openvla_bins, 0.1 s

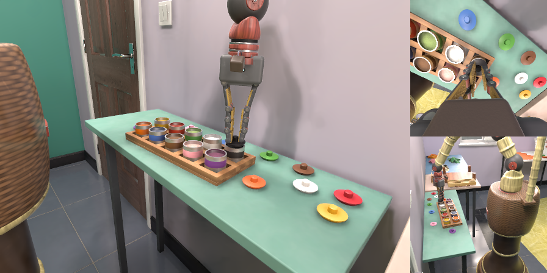R 75 -8 576, -4 94 35, 98 11 -19, 14. Camera 275, 4 -94 -35

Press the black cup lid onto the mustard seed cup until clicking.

127 131 129 128 128 128 17
